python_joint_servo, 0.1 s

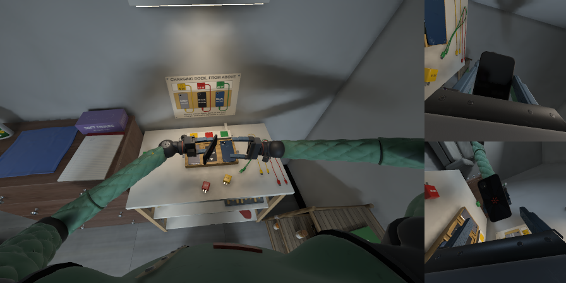R joints 59 65 -101 115 -164 -36 -46, 576 -161 1016, 13 99 1, 14 -2 99, 103. L joints 25 37 -52 110 -55 37 8, 603 -51 1019, 0 -100 0, 0 0 100, 77. Torso joints 857. Base. Head -6 50. Camera 138 -11 1611, 63 -7 -77, -10 -99 0
right.servo_j([1.036, 1.140, -1.757, 2.008, -2.855, -0.630, -0.795])
right.gripper.move(0.103)
left.servo_j([0.428, 0.646, -0.906, 1.923, -0.954, 0.651, 0.134])
left.gripper.move(0.077)
torso.move(0.857)
base.move(0.000, 0.000, 0.000)
head.move(-0.105, 0.872)

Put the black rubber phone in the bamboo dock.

right.servo_j([1.171, 1.084, -1.896, 1.982, -2.856, -0.687, -0.876])
left.servo_j([0.429, 0.646, -0.907, 1.925, -0.954, 0.650, 0.136])
left.gripper.move(0.067)
